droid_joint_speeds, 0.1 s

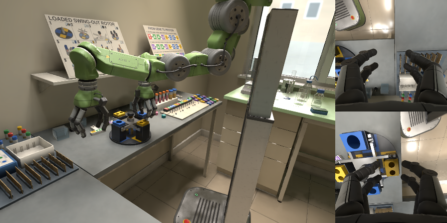R joints -52 20 44 32 40 -119 -69, 409 221 141, -1 -1 -100, -94 33 1, 47, tips 19 -32 146, 18 31 146, -18 31 146, -18 -32 147. L joints 42 11 59 32 45 -128 -104, 462 539 185, -1 0 -100, 31 95 0, 63, tips 18 39 146, 18 -40 146, -18 -40 147, -18 39 146. Torso joints 812. Base. Camera -12 1083 527, 31 -88 -35, -93 -35 7

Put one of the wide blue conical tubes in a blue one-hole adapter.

[0.28, -0.70, 0.34, 0.56, 0.34, -0.56, 1.13, 0.63, 0.000, 0.000, 0.000, 0.000, 0.000, 0.000, 0.000, 0.000, 0.000, 0.000, 0.000, 0.000, 0.00, 0.01, -0.12, 0.04, -0.08, 0.12, -0.08, 0.50, 0.000, 0.000, 0.000, 0.000, 0.000, 0.000, 0.000, 0.000, 0.000, 0.000, 0.000, 0.000, 0.042, 0.000, 0.000, 0.00]
